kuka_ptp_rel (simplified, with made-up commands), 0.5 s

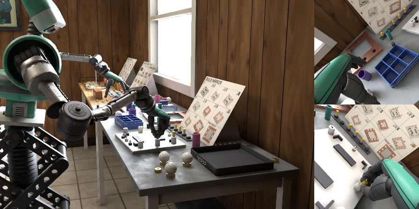R joints 38 49 -39 113 44 -63 24, 519 -162 829, 2 6 -100, 93 37 4, 0, tips 15 38 124, 24 56 126, 6 48 123, -10 43 56, -22 42 51. L joints 90 99 -88 126 74 -48 23, 439 360 918, 1 -1 -100, -99 17 -1, 96, tips 15 12 123, 21 -106 124, 4 -106 125, -13 -107 122, -28 -104 102. Torso joints 226. Base. Camera 125 -1491 1222, 28 94 -19, 96 -28 -1

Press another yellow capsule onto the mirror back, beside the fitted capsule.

R: PTP_REL {A1 -0.22, A2 -0.10, A3 -0.12, A4 -0.32, A5 -0.22, A6 0.41, A7 -0.12}
R: SET_thumb({thumb_x 0.2, thumb_y 3.3, thumb_z -1.1})
R: SET_index({index_x 1.2, index_y 2.7, index_z 1.8})
R: SET_middle({middle_x -0.6, middle_y -8.6, middle_z -5.4})
L: PTP_REL {A1 0.03, A2 -0.02, A3 0.04, A4 -0.05, A5 0.08, A6 -0.05, A7 -0.06}
